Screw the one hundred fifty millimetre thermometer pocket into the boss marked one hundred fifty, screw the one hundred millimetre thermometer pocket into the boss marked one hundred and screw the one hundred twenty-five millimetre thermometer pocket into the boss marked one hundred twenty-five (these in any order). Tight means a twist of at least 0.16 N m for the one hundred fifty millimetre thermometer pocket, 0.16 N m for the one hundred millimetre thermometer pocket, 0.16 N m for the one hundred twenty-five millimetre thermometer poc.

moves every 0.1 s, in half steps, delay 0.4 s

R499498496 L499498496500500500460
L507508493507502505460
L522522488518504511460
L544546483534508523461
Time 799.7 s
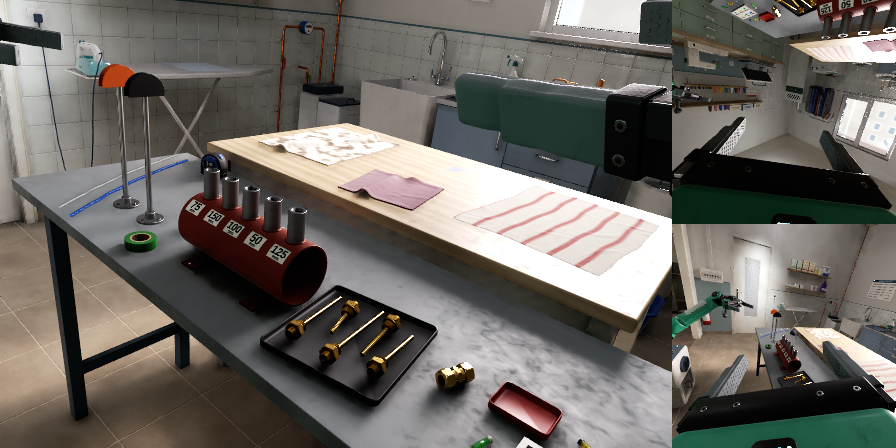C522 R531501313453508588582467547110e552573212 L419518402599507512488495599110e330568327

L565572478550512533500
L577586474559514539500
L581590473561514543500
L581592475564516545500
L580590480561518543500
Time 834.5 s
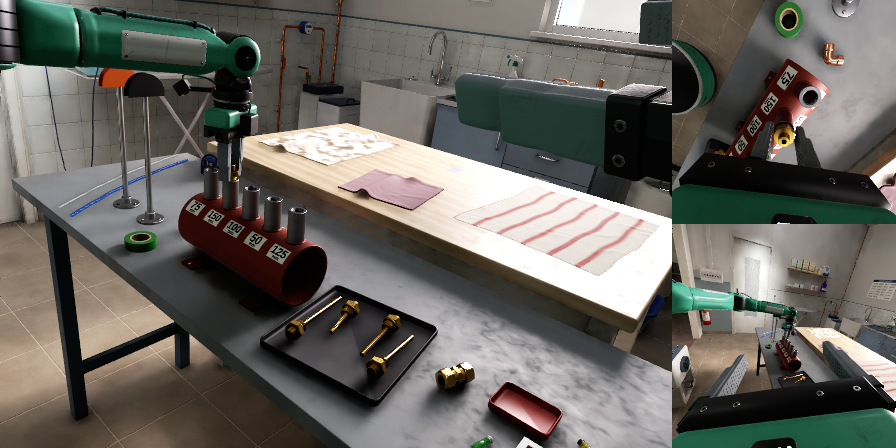C522 R531501313453508588582467547110e552573212 L460577472500600500536500593028e393515407

L499496492500624500500
L497496492500624500500
L497496492500624500500
L495496493500622500500e506498501
L495496493500624500500e506496501
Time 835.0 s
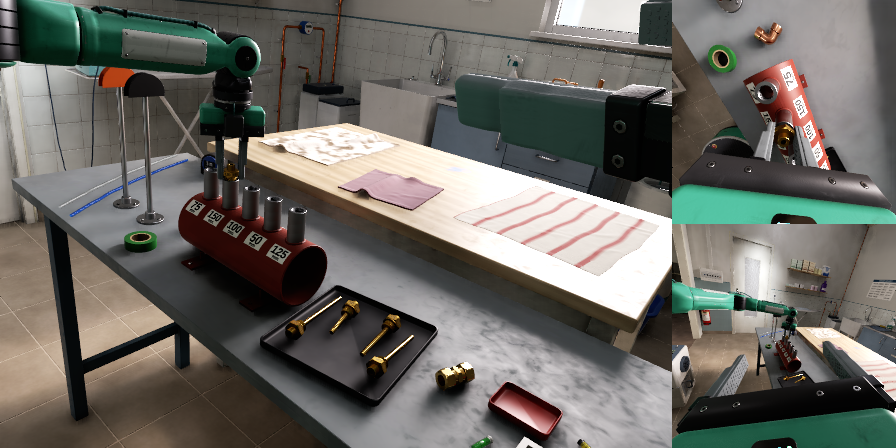C522 R531501313453508588582467547110e552573212 L461577473500600500599500516027e393514407

L495496493500624500500e509496503
L493496493500624502500
L493496495500624502500
L493496495500624502500
L491496497500622502500
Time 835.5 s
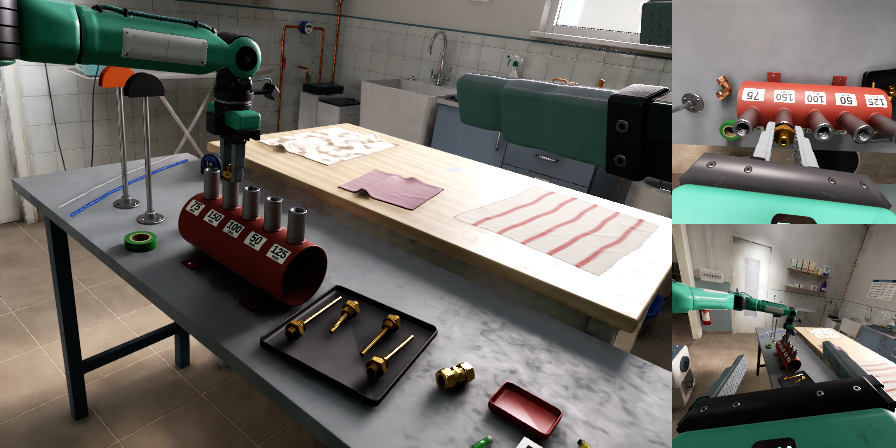C522 R531501313453508588582467547110e552573212 L461577472501600501557500418027e393513407

L491496497500624500500e506494501
L491496497500620500500
L492496499502610500500
L492496499502586500513
L494496501500520502500
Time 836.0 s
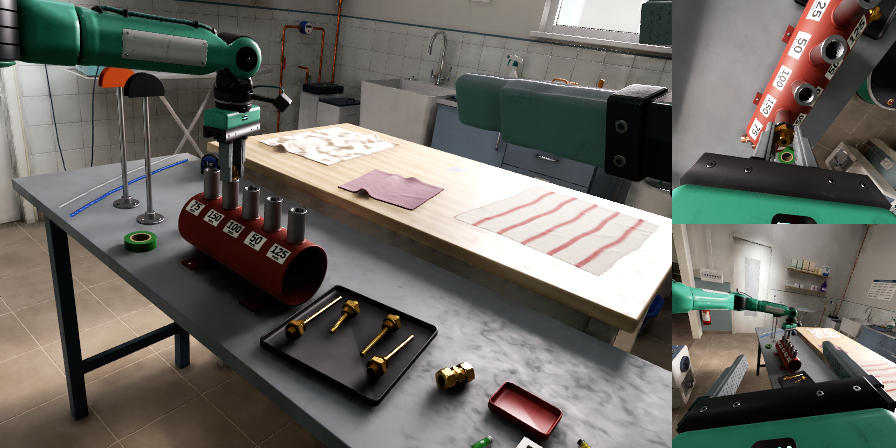C522 R531501313452508588582467547110e552573212 L461577472501600500451500413027e393514407

L494496501500452502500
L494496501502406500500
L494496499502384500500e502496502
L499496496500378500500
L501494496500378500500
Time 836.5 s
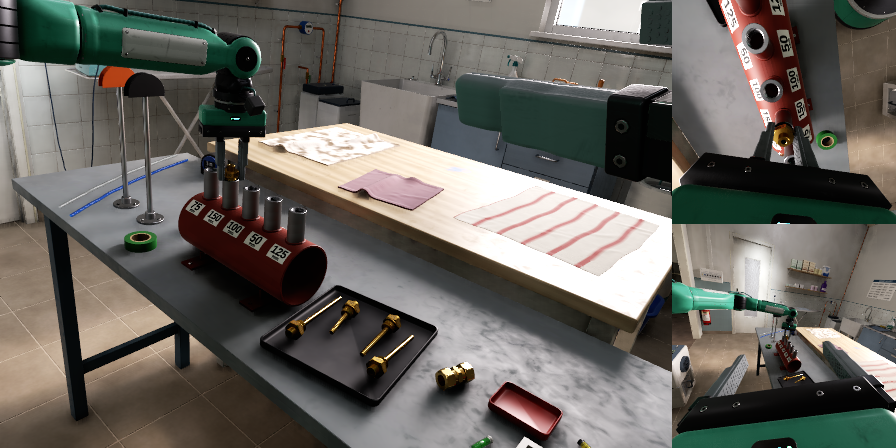C522 R531501313452508588582467547110e552573212 L461577472500600499410500456027e393513407

R501498496 L501496496500376502500
L499498496500376502500e510502500
L500498498500376500500
L500496498500376500500
L499498496500376500500e508502501
